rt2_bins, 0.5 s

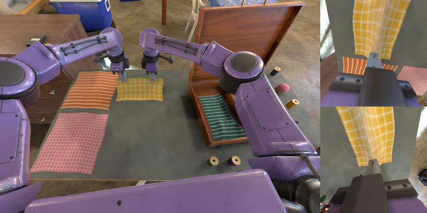R 609 -30 84, 0 0 -100, 99 -13 0, 2. L 629 119 84, 0 -1 -100, -99 14 0, 2. Base. Camera 120 -8 583, 53 -6 -84, -12 -99 0

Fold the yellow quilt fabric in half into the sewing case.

0 102 148 165 128 128 116 247 109 145 165 128 128 116 247 128 128 128
